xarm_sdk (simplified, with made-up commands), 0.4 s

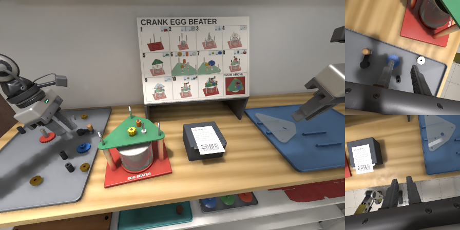R 377 -297 229, 34 6 -94, 18 -98 0, 18. L 460 305 113, 7 -32 -94, -97 -23 1, 37. Base. Camera 127 -2 422, 80 -2 -60, -2 -100 0
right.set_servo_cartesian([376.6, -297.1, 228.6, 180.0, -19.9, 10.2])
right.set_gripper_position(140)
left.set_servo_cartesian([460.5, 305.5, 113.4, 179.5, -19.2, -76.7])
left.set_gripper_position(289)
base.move(0.0, 0.0, 0.0)

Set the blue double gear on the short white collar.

right.set_servo_cartesian([376.3, -297.2, 228.0, 180.0, -19.9, 10.2])
left.set_servo_cartesian([487.8, 302.3, 75.5, 179.8, -18.2, -76.5])
